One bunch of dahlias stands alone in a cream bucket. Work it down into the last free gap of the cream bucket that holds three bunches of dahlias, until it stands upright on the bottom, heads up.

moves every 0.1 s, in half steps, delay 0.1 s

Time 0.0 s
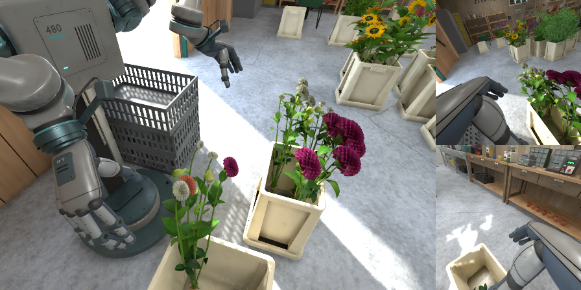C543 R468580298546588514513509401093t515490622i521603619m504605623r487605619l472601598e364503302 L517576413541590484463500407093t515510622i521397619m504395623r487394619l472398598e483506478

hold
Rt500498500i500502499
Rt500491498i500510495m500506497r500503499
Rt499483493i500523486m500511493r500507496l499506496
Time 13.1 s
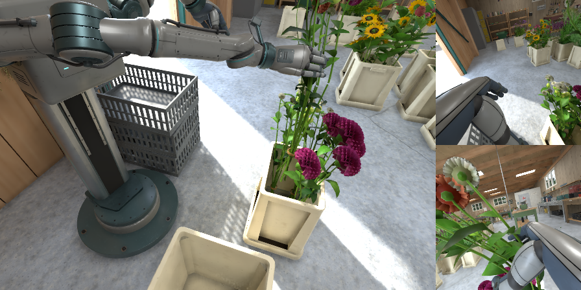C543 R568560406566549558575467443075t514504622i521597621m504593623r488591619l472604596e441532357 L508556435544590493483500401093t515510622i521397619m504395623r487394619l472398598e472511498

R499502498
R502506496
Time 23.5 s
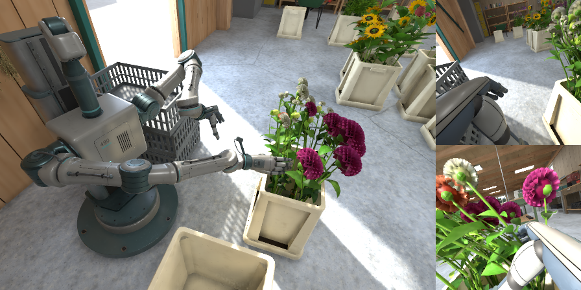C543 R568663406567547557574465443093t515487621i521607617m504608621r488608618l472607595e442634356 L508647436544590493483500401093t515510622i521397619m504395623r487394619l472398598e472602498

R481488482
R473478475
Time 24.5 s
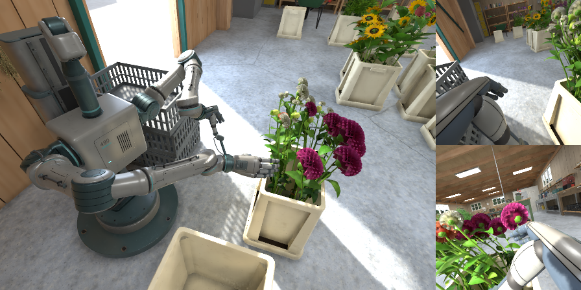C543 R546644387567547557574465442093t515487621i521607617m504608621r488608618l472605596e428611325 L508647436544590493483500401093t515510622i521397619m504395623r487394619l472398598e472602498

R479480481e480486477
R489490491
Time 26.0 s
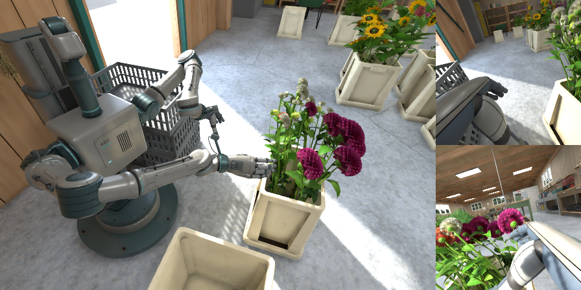C543 R543642385567547558574465442093t515487621i521607617m504608621r488608618l472605596e425609323 L508647436544590493483500401093t515510622i521397619m504395623r487394619l472398598e472602498

hold
hold
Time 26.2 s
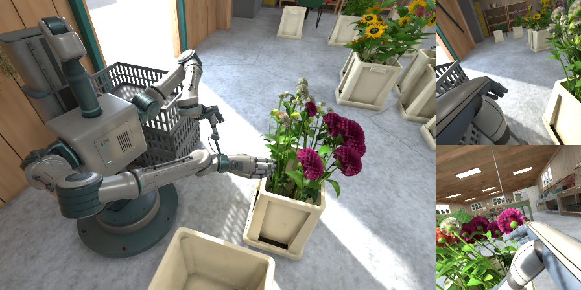C543 R543642385567547558574465442093t515487621i521607617m504608621r488608618l472605596e425609323 L508647436544590493483500401093t515510622i521397619m504395623r487394619l472398598e472602498

hold
hold
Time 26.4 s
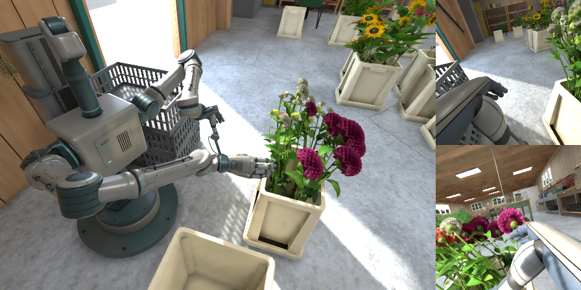C543 R543642385567547558574465442093t515487621i521607617m504608621r488608618l472605596e425609323 L508647436544590493483500401093t515510622i521397619m504395623r487394619l472398598e472602498

done
